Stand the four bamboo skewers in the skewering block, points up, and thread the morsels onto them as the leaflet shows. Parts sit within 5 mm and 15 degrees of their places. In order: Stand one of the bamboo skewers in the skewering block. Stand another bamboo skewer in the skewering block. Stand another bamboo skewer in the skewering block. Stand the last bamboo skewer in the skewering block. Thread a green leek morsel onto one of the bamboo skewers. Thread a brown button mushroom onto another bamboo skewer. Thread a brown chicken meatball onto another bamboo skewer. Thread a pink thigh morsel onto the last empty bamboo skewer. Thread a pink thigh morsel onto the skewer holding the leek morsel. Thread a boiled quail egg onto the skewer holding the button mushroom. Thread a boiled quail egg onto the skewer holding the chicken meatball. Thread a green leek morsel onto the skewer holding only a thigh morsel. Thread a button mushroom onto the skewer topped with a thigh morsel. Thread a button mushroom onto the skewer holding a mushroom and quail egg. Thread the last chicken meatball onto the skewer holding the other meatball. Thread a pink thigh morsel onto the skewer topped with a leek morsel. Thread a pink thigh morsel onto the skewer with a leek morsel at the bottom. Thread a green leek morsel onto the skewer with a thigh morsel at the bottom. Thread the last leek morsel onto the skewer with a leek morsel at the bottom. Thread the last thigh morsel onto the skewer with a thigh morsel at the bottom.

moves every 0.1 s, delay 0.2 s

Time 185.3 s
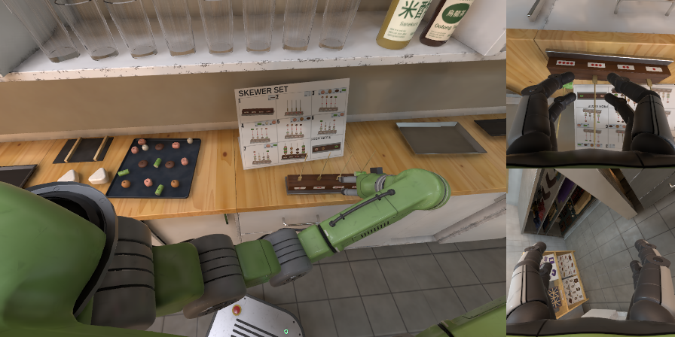C552 R660638220542566438430567524126t518426647i518574647m482574647r482426647e566624231 L577638339496581559400501491047t518531647i518468647m482469647r482532647e514619278 E519552

L432504504500490501500e463522497
L432504507500490501500e464519498
L433503510500490501500e465515498
L432502513500489501500e467511499
L433502516499489502500
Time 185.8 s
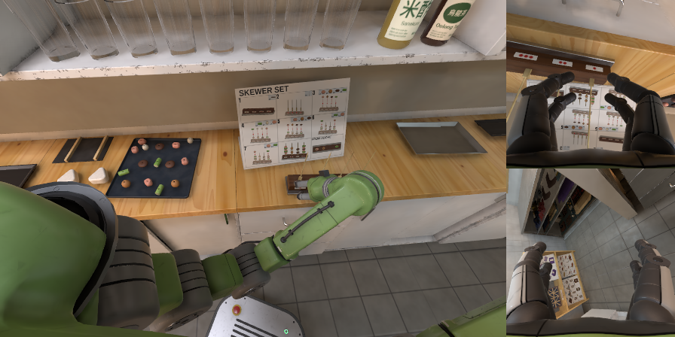C552 R660638220542566438430567524126t518426647i518574647m482574647r482426647e567624231 L543639339489581558403503476047t518531647i518468647m482469647r482532647e493633275 E519552

L433502518499489502500
L434502520499489501500
L434501521499490501500
L434500522499490502500
L435500523499489502500
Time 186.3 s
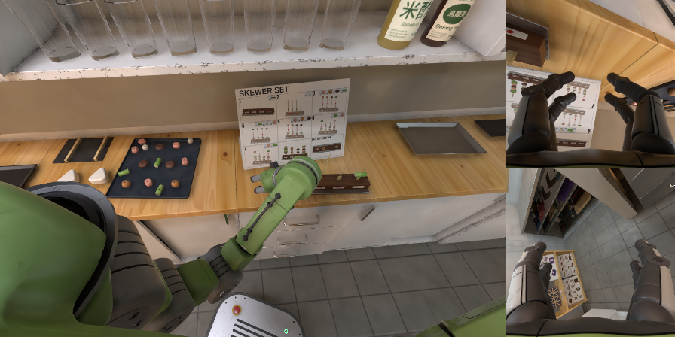C552 R660638220542566438430567524126t518426647i518574647m482574647r482426647e567624231 L508641347478581554409502459047t518531647i518468647m482469647r482532647e477638274 E519552

L435501524500489502500
L435500523500490501500
L434500523500490501500
L434499523500490501500
L435500522500490501500
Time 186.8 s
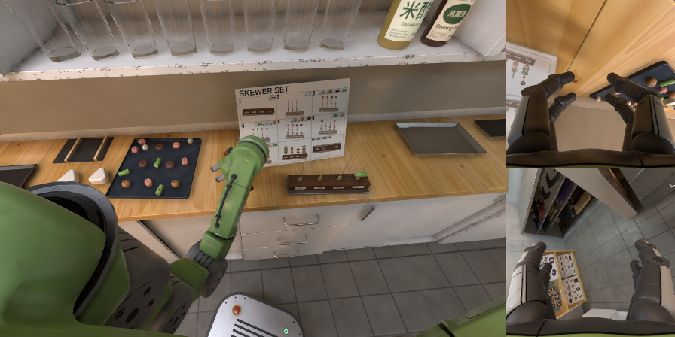C552 R660638220542566438430567524126t518426647i518574647m482574647r482426647e567624231 L475641359468582548417500444047t518531647i518468647m482469647r482532647e468640277 E519552

L435500522500490501500
L435501523500490501500
L435501523501491501500
L440501521501492500500
L446501518501493500500
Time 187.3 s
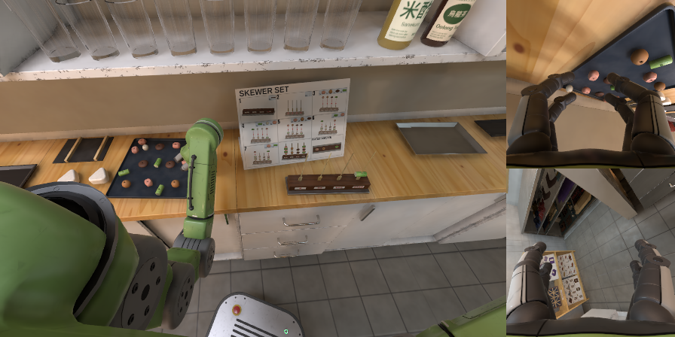C552 R660638220542566438430567524126t518426647i518574647m482574647r482426647e567624231 L442642371460582540428499430047t518531647i518468647m482469647r482532647e460639286 E519552

L457502514501494500500
L467504509501495500500
L481507504
L492508501
L498505500
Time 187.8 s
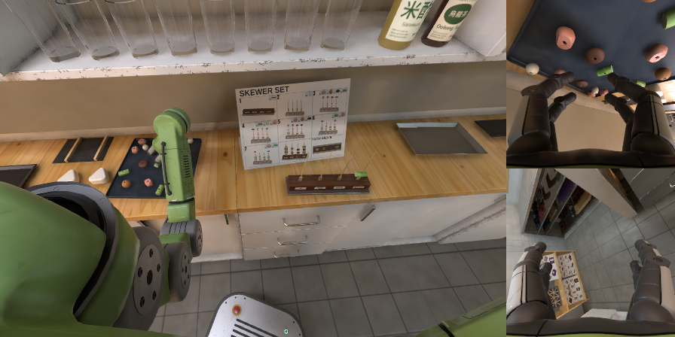C552 R660638220542566438430568524126t518426647i518574647m482574647r482426647e567624230 L417643380456582536437500422047t518531647i518468647m482469647r482532647e453636294 E519552

hold
hold
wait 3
L501500499
hold
hold
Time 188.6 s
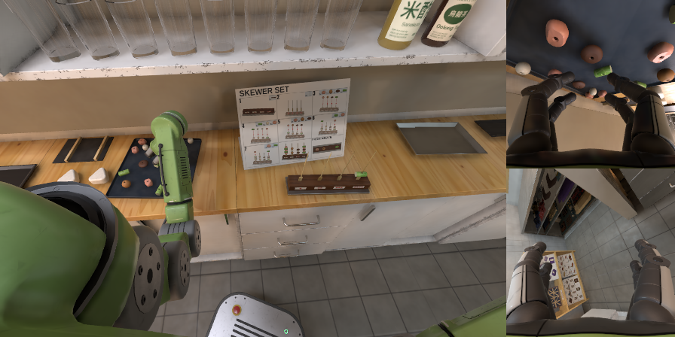C552 R660638220542566438430568524126t518426647i518574647m482574647r482426647e567624230 L415646380455582536437500422047t518531647i518468647m482469647r482532647e452636294 E519552

hold
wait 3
L501501498503500503500
L502504496506500507500
L503508495509500511500
L502510496511500514500
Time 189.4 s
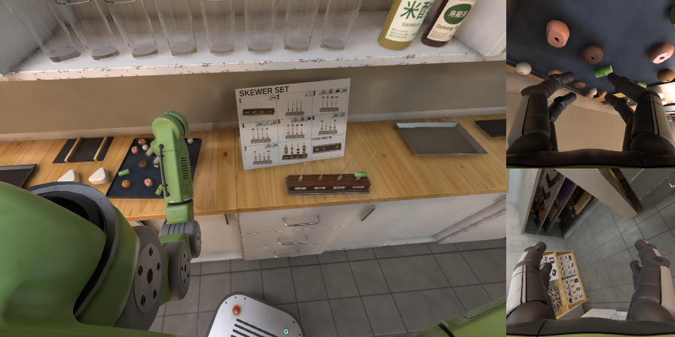C552 R660638220542566438430568524126t518426647i518574647m482574647r482426647e567624230 L415646380454581537437500422047t518531647i518468647m482469647r482532647e453637292 E519552

L501511497511500514500
L501511498510500512500
L500512499507500508500
L500513499504500505500
L500511499
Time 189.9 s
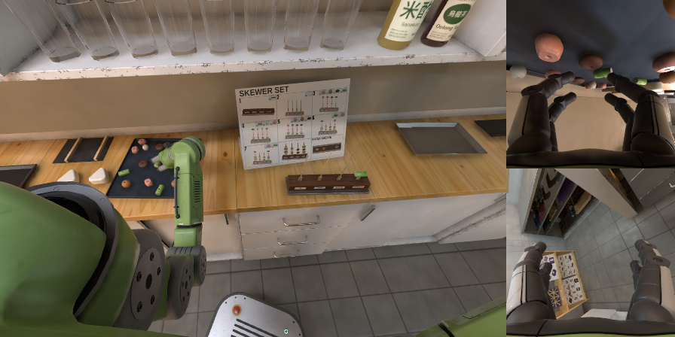C552 R660638220542566438430568524126t518426647i518574647m482574647r482426647e567624231 L416651379439562549438500422047t518531647i518468647m482469647r482532647e457643278 E519552

L500509499
L500505499
hold
hold
Lt500497500i500503500m500503500r500497500
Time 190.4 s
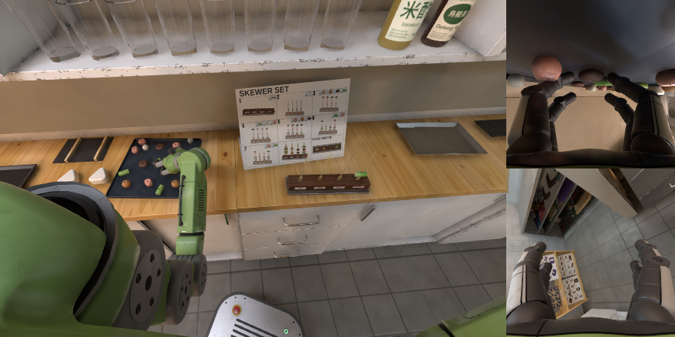C552 R660638220542566438430568524126t518426647i518574647m482574647r482426647e567624231 L416655380436557551438500422047t518531647i518468647m482469647r482532647e457644274 E519552

Lt500492500i500509500m500509500r500492500
L499502499t500488500i500512500m500512500r500488500
Lt500489500i500512500m500511500r500488500
Lt500497499i500505499m500504499r500496499
Li500505498
hold
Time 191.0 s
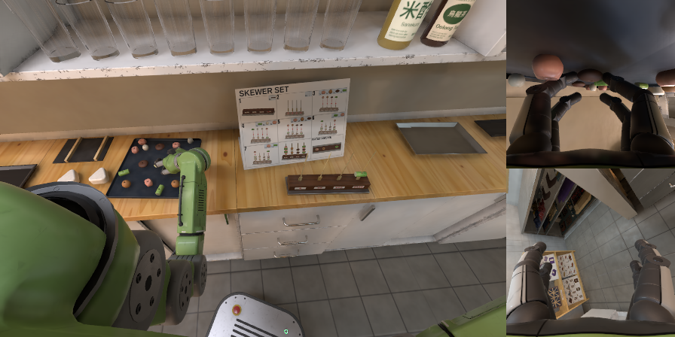C552 R660638220542566438430567524126t518426647i518574647m482574647r482426647e567624231 L416655380436557551438501422034t518523647i518474648m482479647r482521647e457644274 E519552

hold
Lt500496499i500507498m500502499r500498499
hold
hold
hold
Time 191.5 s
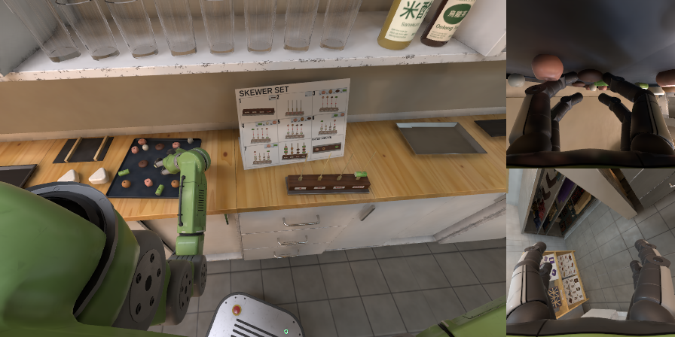C552 R660638220542566438430568524126t518426647i518574647m482574647r482426647e567624231 L416655380436557552438501422034t518524646i518474647m482480646r482521646e457644274 E519552

hold
L499500499
L499499498
L499496499
L500493499
L500491499
L500491499
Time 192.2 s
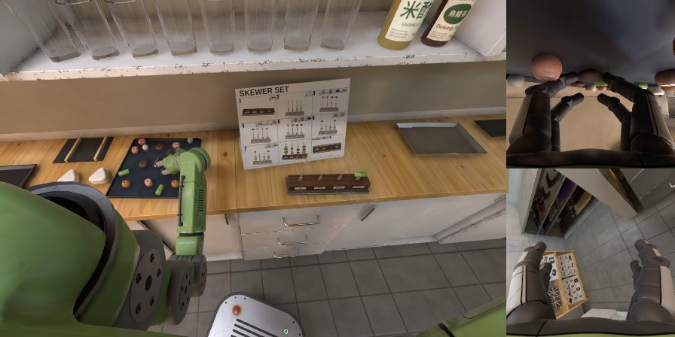C552 R660638220542566438430568524126t518426647i518574647m482574647r482426647e567624231 L416655379436557551438500422034t518524646i518474646m482482645r482519645e457644274 E519552

L499492499
L499494500
hold
hold
L500499499
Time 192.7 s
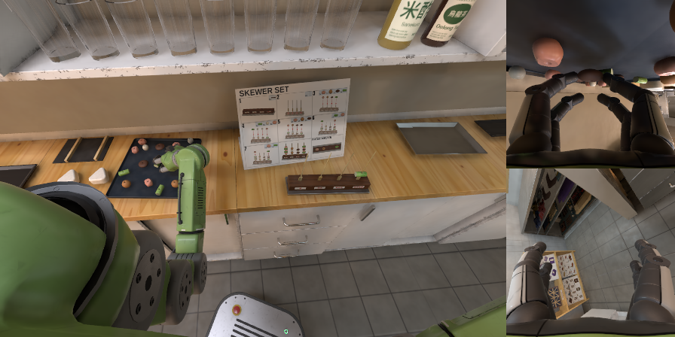C552 R660638220542566438430568524126t518426647i518574647m482574647r482426647e567624231 L416651379436557551438500422034t518524646i518474646m482482645r482519645e457644276 E519552

hold
L500498499
L504490499500501500500
L511482499499502499500
L525480499498504498500
L539480499498506497500
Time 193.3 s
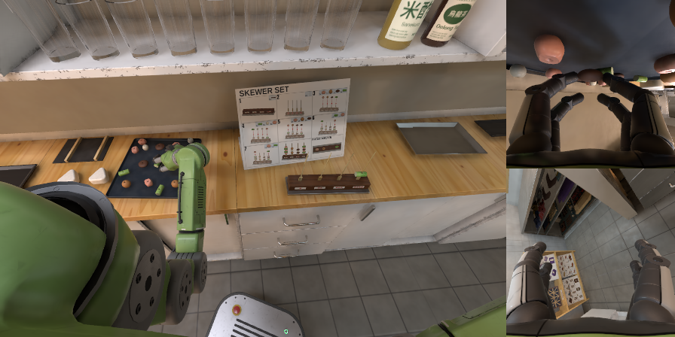C552 R660638220542566438430568524126t518426647i518574647m482574647r482426647e567624231 L417650379436557551437500422034t518524646i518474646m482482645r482519645e457644276 E519552

L550480498497508497500
L557478498496509496500
L560477498496509496500
L561476498497509497500
L561477498497510497500
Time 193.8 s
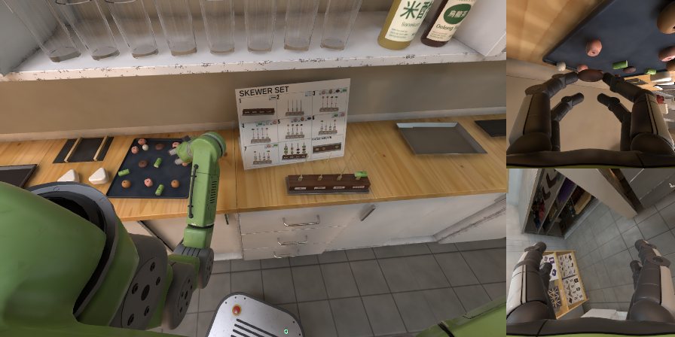C552 R660638220542566438430568524126t518426647i518574647m482574647r482426647e567624231 L438639379445563556429500430034t518524646i518474646m482482645r482519645e461642280 E519552

L561477498497510497500
L562477497497510497500
L562477497497510498500
L561477496497510498500
L561478496497510498500
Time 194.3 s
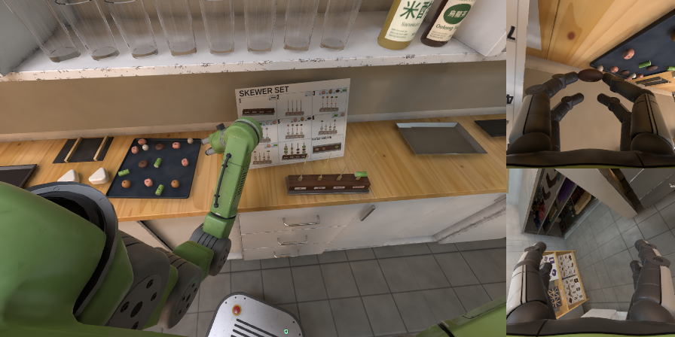C552 R660638220542566438430568524126t518426647i518574647m482574647r482426647e567624231 L471627378458568561418500443034t518524646i518474646m482482645r482519645e472636288 E519552

L561478495497510498500
L561478494497510498500
L561479493498510498500
L561480493498511498500
L562481491497511498500
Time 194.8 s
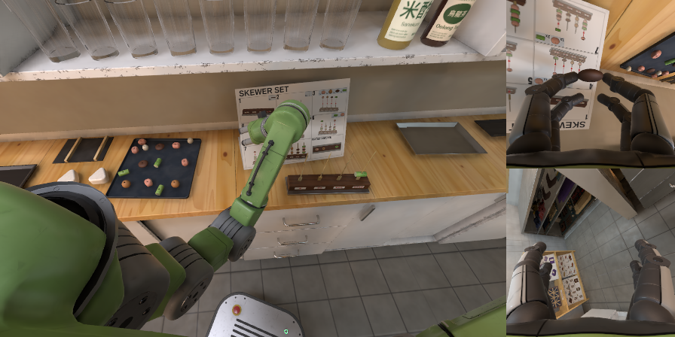C552 R660638220542566438430568524126t518426647i518574647m482574647r482426647e567624231 L504616376471572563409499459034t518524646i518474646m482482645r482519645e488626294 E519552

L561483489497510498500
L560486487497510498500
L561489485496511498500
L561492482496511499500
L560495481496510499500
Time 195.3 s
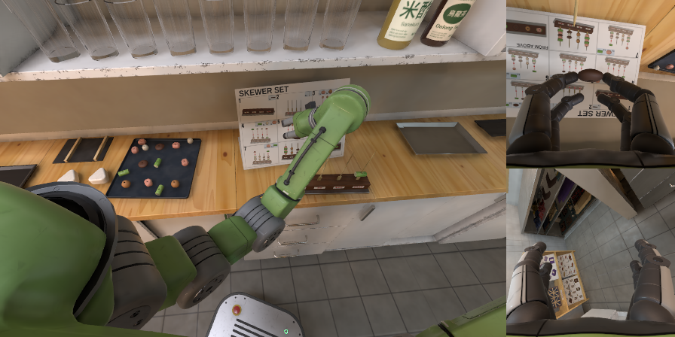C552 R660638220542566438430568524126t518426647i518574647m482574647r482426647e567624231 L537607371484576563403500475034t518524646i518474646m482482645r482519645e504614296 E519552

L555497481496509499500
L548498482497508498500
L537500485497507498500
L527500488498506499500
L517500492498504499500
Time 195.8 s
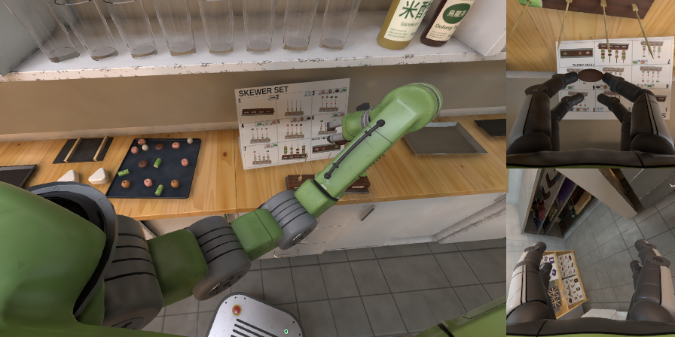C552 R660638220542566438430567524126t518426647i518574647m482574647r482426647e566624231 L567605361494580559400499491034t518524646i518474646m482482645r482519645e518602293 E519552

L510500495
hold
L500500499500501499500
hold
hold
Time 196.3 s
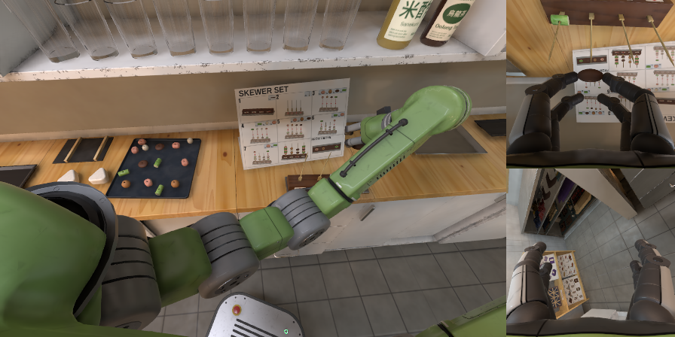C552 R660638220542566438430568524126t518426647i518574647m482574647r482426647e566624231 L577605358498582557400500497034t518524646i518474646m482482645r482519645e522598292 E519552

hold
hold
L497499500
hold
hold
hold
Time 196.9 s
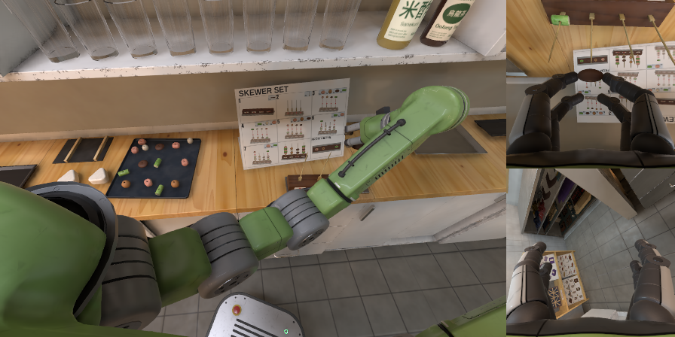C552 R660638220542566438430567524126t518426647i518574647m482574647r482426647e566624231 L577606358499582557400500498034t518524646i518474646m482482645r482519645e522599292 E519552

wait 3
L498499498506500500500
L498500496513500501500
L499502494516500501500
L499502495516500501500
L499502495516500501500
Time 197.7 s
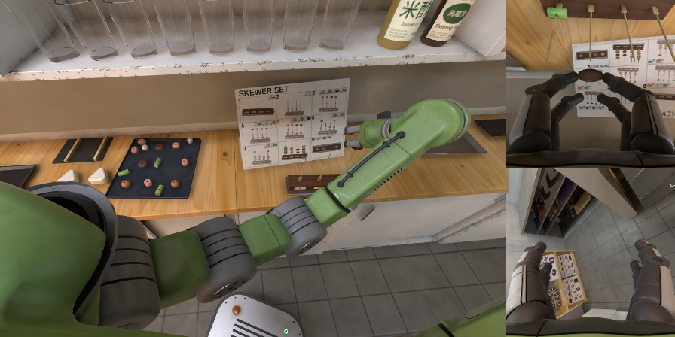C552 R660638220542566438430567524126t518426647i518574647m482574647r482426647e566624230 L577606357498575566400500498034t518524646i518474646m482482645r482519645e522602289 E519552

L499503496515500501500
L499506497510500500500
L499508498
L498508499
L498507500
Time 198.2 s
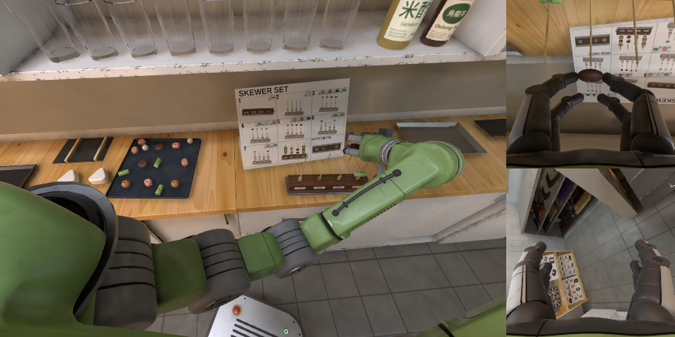C552 R660638220542566438430567524126t518426647i518574647m482574647r482426647e566624231 L577607356498558581400499498034t518524646i518474646m482482645r482519645e518613281 E519552

L499505500
L499504499
hold
hold
hold
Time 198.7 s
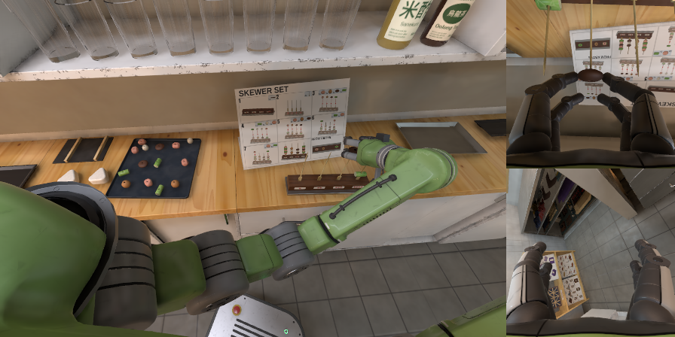C552 R660638220542566438430567524126t518426647i518574647m482574647r482426647e566624231 L577611356498558582400499498034t518524646i518474646m482482645r482519645e517615281 E519552

L498507500
L498516500
L499528500
L499535499
L499541499
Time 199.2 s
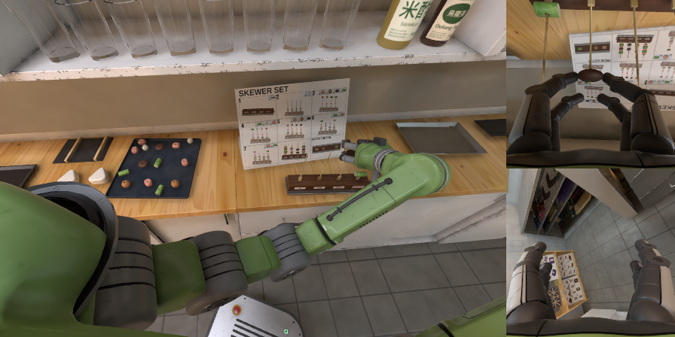C552 R660638220542566438430567524126t518426647i518574647m482574647r482426647e566624231 L577615356498558582400499498034t518524646i518474646m482482645r482519645e516616280 E519552

L499541499
L498538499500500500500
L498531499i499505499
L499523499t500499500i500502500
L499514500t500501500i500499500m500499500r500501500
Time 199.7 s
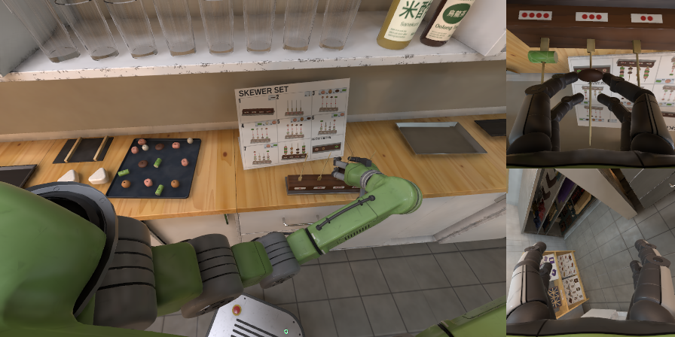C552 R660638220542566438430567524126t518426647i518574647m482574647r482426647e566624231 L577636356497558582400499497034t518524646i518474646m482482645r482519645e511623278 E519552

Lt500502500i500499500m500498500r500502500
L498501499t500502500i500498500m500497500r500503500
Lt500502500i500497500m500497500r500503500
L499499499t500505500i500494500m500492501r500507501
Lt500505500i500496500m500491501r500508501
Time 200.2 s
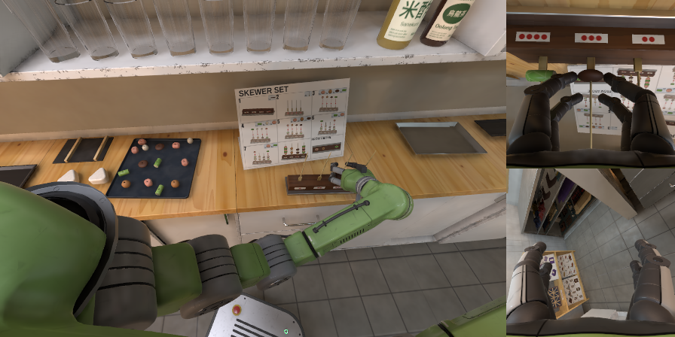C552 R660638220542566438430567524126t518426647i518574647m482574647r482426647e567624231 L577642356497558582400499497038t518526647i518472647m482480645r482521645e509625278 E519552

Li500498500m500491501r500508501
hold
hold
L500495489r500502501
L500491477t500498500i500503500m500501501r500499501
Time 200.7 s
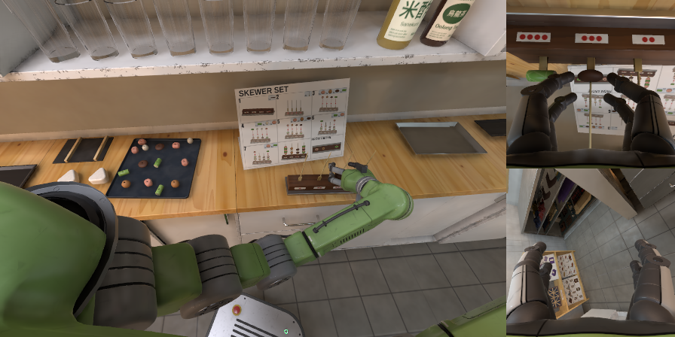C552 R660638220542566438430567524126t518426647i518574647m482574647r482426647e566624231 L577641356497558582400499497047t518531647i518468647m482470646r482530646e509625278 E519552

L495488467500499500500t500496499i500505499m500504499r500496499
L487488465499497500500t500498500i500502500m500502500r500498500
L474490473497494500500t500497499i500504499m500504499r500496499
L459495484496491499500t500501501i500499501m500499501r500501501
L446499493495489499500t500501500
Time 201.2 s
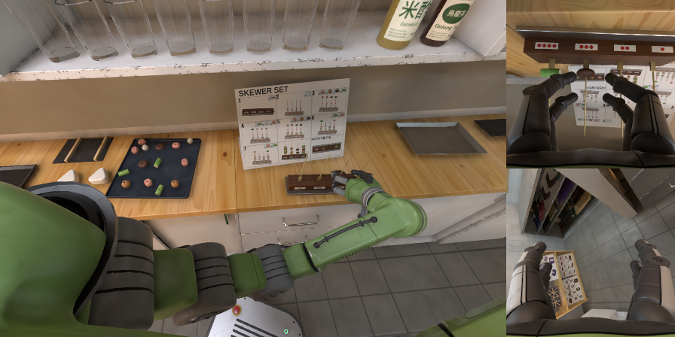C552 R660638220542566438430567524126t518426647i518574647m482574647r482426647e566624231 L574637343496559581400500495041t518529646i518471646m482472646r482528646e508627273 E519552

L438501498495487498500
L434501500496486498500
L433502502496486498500
L433502504496486498500e470513501
L433503506496486498500e471512501
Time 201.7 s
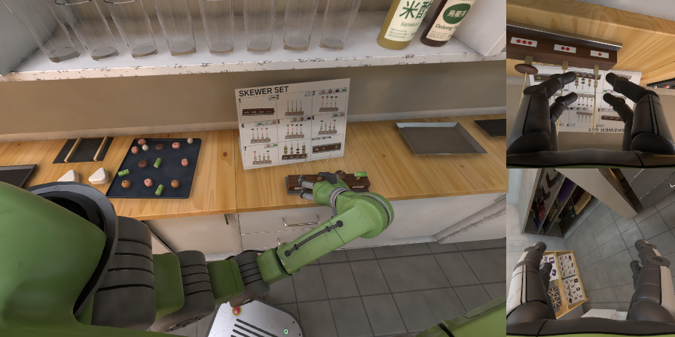C552 R660638220542566438430567524126t518426647i518574647m482574647r482426647e567624231 L545637340483565574403503476043t518529646i518471647m482471647r482529647e495634270 E519552

L433503509496486499500e472510501
L433503510496487499500e472507501
L434502510497486498500e473505500
L433502510497486499500e475504500
L433502511496486499500e479504500
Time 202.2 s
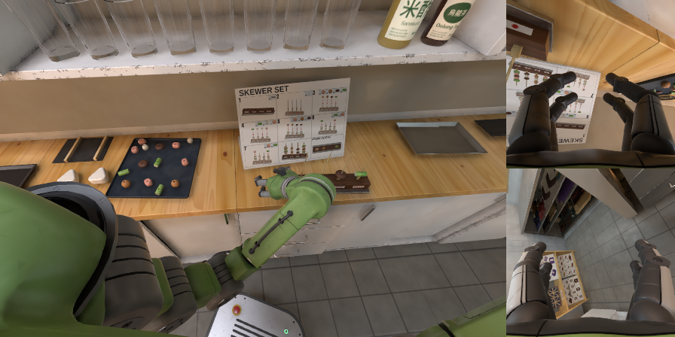C552 R660638220542566438430567524126t518426647i518574647m482574647r482426647e567624231 L511638344471571564411504455043t518529646i518471647m482471647r482529647e479640270 E519552

L432502511496486499500
L433502510497486499500
L433502509497486499500
L432502509496486499500
L432501509496486499500
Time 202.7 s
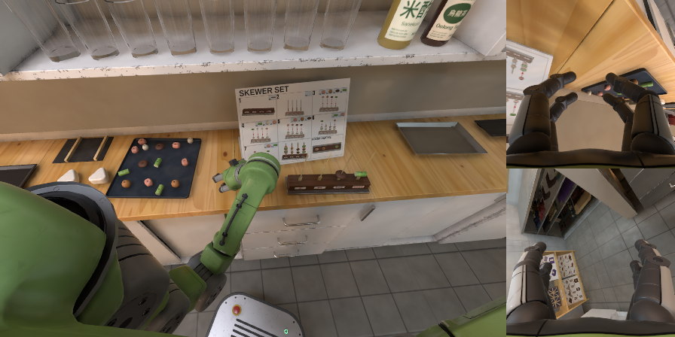C552 R660638220542566438430567524126t518426647i518574647m482574647r482426647e567624231 L477639349460576551424504435043t518529646i518471647m482471647r482529647e468642270 E519552

L433502508497486499500
L434502508497487499500
L439502507497488499500
L445502506498489499500
L456504505499491499500
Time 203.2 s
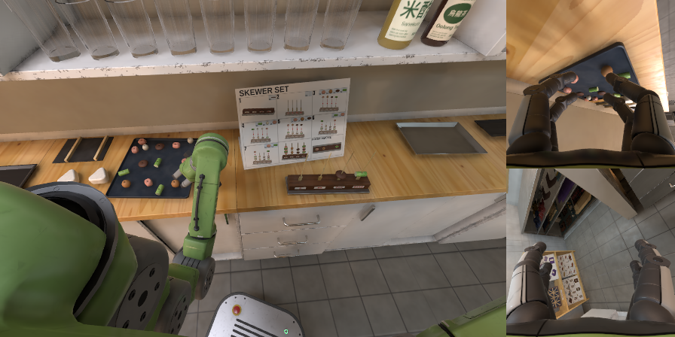C552 R660638220542566438430567524126t518426647i518574647m482574647r482426647e567624231 L442641354452580536441501419043t518529646i518471647m482471647r482529647e462642274 E519552

L468506503499494500500
L482508501499496500500
L492508500
L498505499
hold
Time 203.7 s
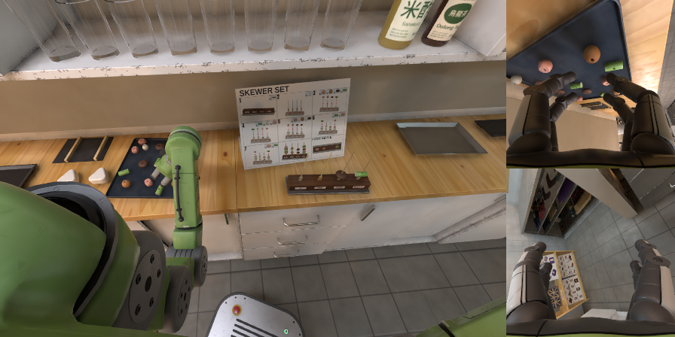C552 R660638220542566438430568524126t518426647i518574647m482574647r482426647e567624231 L426644356450582528452500412043t518529646i518471647m482471647r482529647e457641279 E519552

L500500499
L499500499
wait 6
L500500499
hold
L500500499
hold
hold
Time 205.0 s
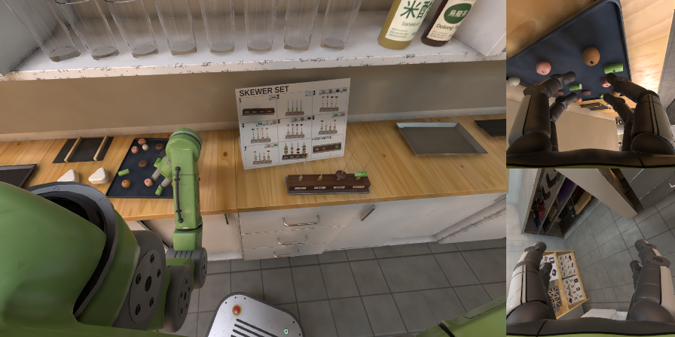C552 R660638220542566438430568524126t518426647i518574647m482574647r482426647e567624231 L426645356450582528452500412043t518529646i518471647m482471647r482529647e457642278 E519552

L500509499
L501518499
L501521499
L500518499t500498501i500504500m500504500r500496500
L499514499t500492501i500509500m500509500r500491500
L499509499t500488500i500513500m500513500r500487500
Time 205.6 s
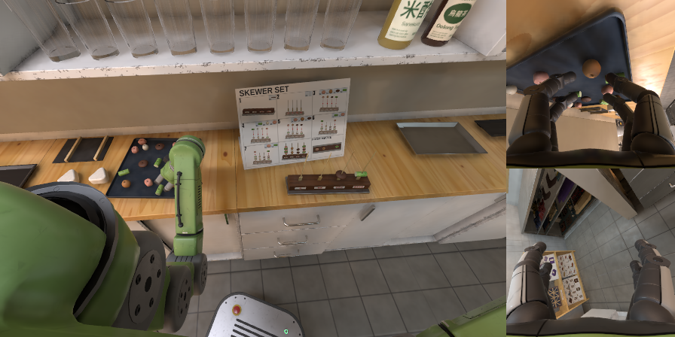C552 R660638220542566438430568524126t518426647i518574647m482574647r482426647e567624231 L426652356450582527452500412043t518529646i518471647m482471647r482529647e457643275 E519552

Lt500487500i500512500m500512500r500488500
Lt500495498i500507498m500507498r500493498
Lt500494497i500511495m500508496r500492496
Lt500491496i500516493m500509495r500491495
Li500514495
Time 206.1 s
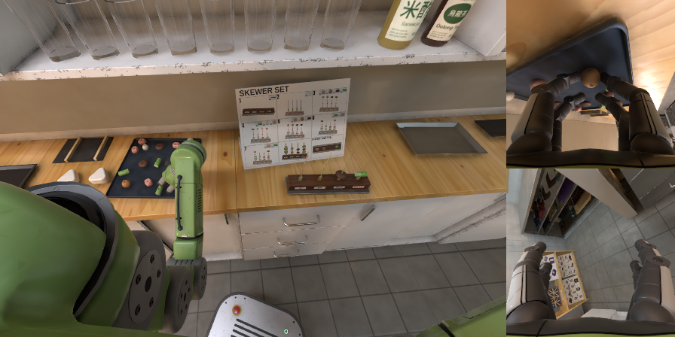C552 R660638220542566438430568524126t518426647i518574647m482574647r482426647e567624231 L426655356450582528452500412025t518520647i518479648m482485646r482515646e457644273 E519552

Lt500488496i500514495m500506498r500494498
hold
Lt500489496m500502500r500498500
L500498499
L500488499500501500500
L502477500500502500500
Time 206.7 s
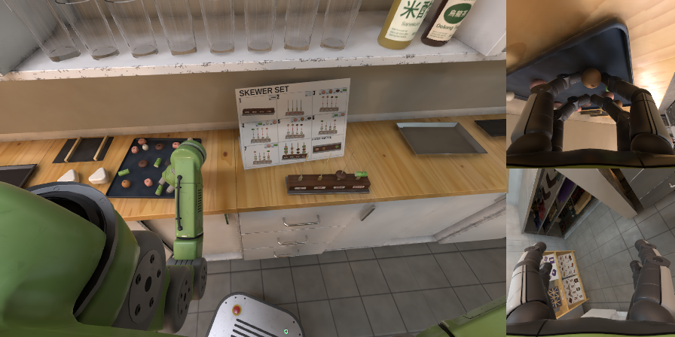C552 R660638220542566438430568524126t518426647i518574647m482574647r482426647e567624231 L426655355450582528452500412024t518520647i518481646m482493643r482507643e457644273 E519552

L512475505500504500500
L525479510501507500500
L540484514501511500500
L551487517501514500500
L557488518500515500500
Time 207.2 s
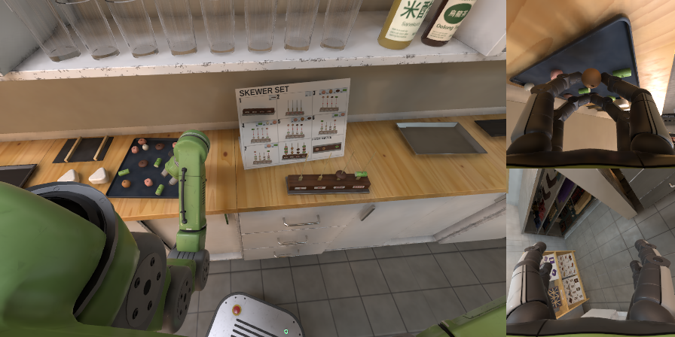C552 R660638220542566438430568524126t518426647i518574647m482574647r482426647e567624231 L434645358452582532445501417024t518520647i518481646m482493643r482507643e459642278 E519552

L559486519500516500500
L560484518500516500500
L560483516501516499500
L560482514501515499500
L560480513500515499500
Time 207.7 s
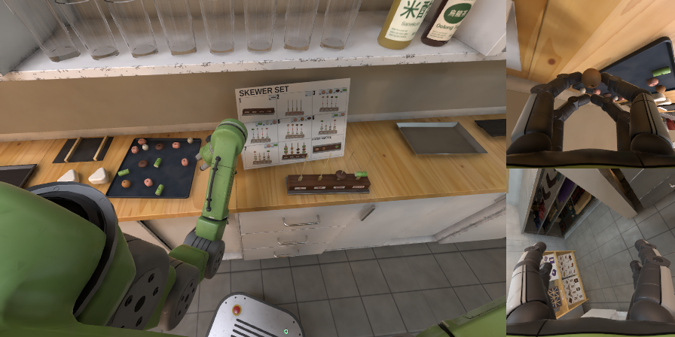C552 R660638220542566438430568524126t518426647i518574647m482574647r482426647e567624231 L464638368462581544424500435024t518520647i518481646m482493643r482507643e467638285 E519552

L560478511500515499500
L560477510501514499500
L560475507501514499500
L559474505501514500500
L559472502501513500500
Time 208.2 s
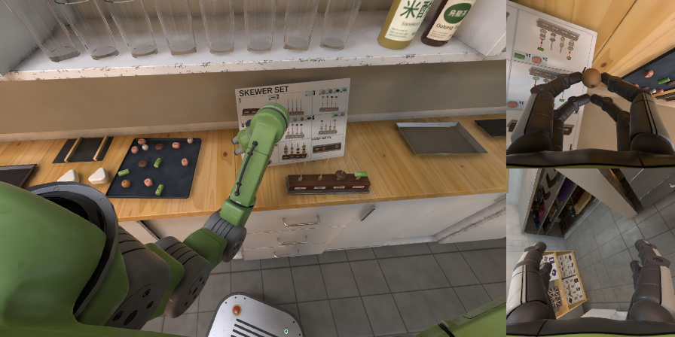C552 R660638220542566438430568524126t518426647i518574647m482574647r482426647e567624231 L497627375475581553410501456024t518520647i518481646m482493643r482507643e480631294 E519552

L558471500501513499500
L557470496501513499500
L556470492501512499500
L557472486500512500500
L556477479500511500500
